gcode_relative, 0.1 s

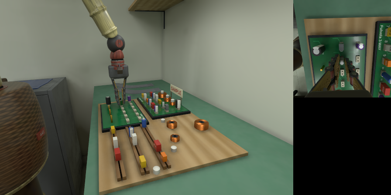R 514 186 62, -1 0 -100, 99 12 -1, 14. Camera 511 -603 325, 16 94 -31, 98 -18 -4

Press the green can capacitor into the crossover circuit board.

G91 G1 X-0.1 Y-0.1 Z0.7 A0.0 B0.0 C0.0 S30.2
